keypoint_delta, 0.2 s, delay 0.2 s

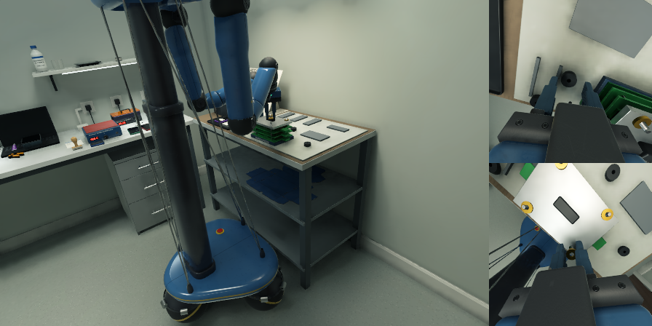R 85 368 1226, 0 98 20, 100 0 0, 20. L 24 459 1442, 0 100 0, 73 0 -68, 46. Base. Camera 1296, -4 44 90, 100 10 0

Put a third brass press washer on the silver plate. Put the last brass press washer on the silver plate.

R499520499520499501480499501 L497526501 B500500500
